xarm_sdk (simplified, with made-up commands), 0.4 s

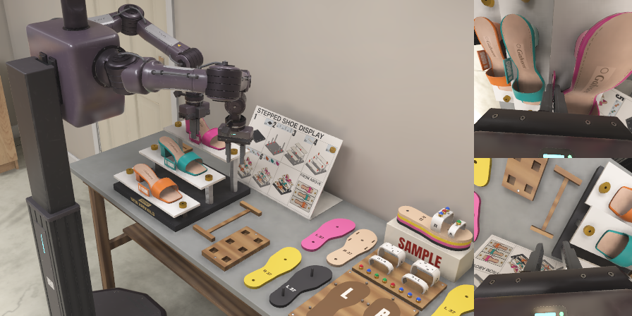R 406 -327 219, 0 0 -100, -51 86 0, 36. L 432 -80 214, -9 -8 -99, 100 0 -9, 2. Base. Camera -712 -1516 1106, 61 64 -48, 73 -69 1
right.set_servo_cartesian([406.3, -327.4, 218.7, 180.0, 0.1, -149.1])
right.set_gripper_position(275)
left.set_servo_cartesian([431.7, -80.0, 213.5, -174.7, 4.8, 90.6])
left.set_gripper_position(14)
base.move(0.0, 0.0, 0.0)

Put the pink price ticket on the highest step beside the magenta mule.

right.set_servo_cartesian([406.2, -328.1, 218.5, 179.9, 0.0, -149.1])
left.set_servo_cartesian([427.8, -83.3, 207.8, -180.1, 0.4, 90.4])
left.set_gripper_position(0)
base.move(0.1, 0.0, 0.0)
